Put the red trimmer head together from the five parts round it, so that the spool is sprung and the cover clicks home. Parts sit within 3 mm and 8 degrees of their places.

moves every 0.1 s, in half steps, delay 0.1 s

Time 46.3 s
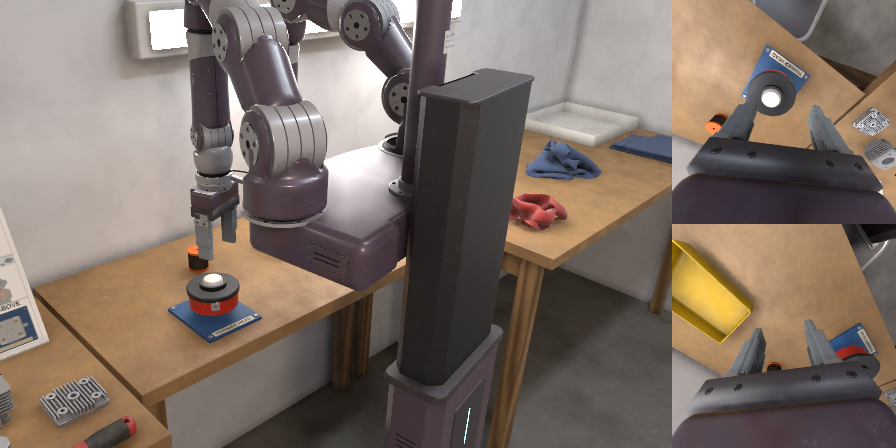C525 R477660583500600500526500403056e486534578 L450647529500600501461500408071e455521521

hold
hold
hold
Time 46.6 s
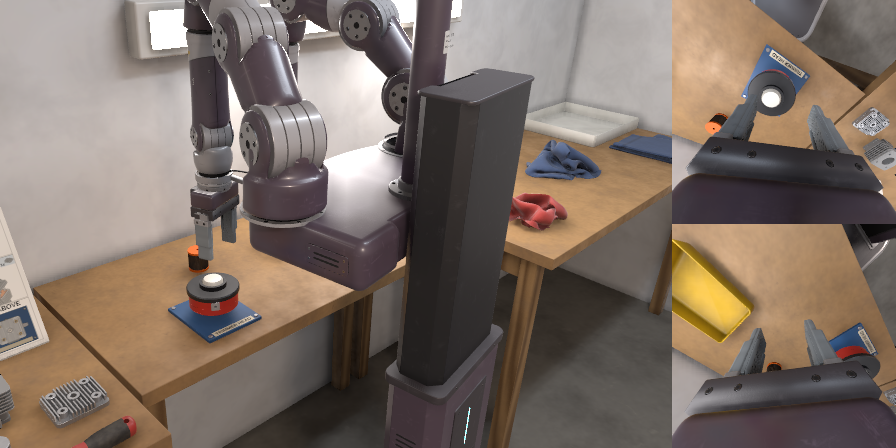C525 R477660583500600500526500403056e486534578 L450647529500600501461500408071e455521521

hold
hold
hold
hold
hold
hold
hold
hold
L502498499
done
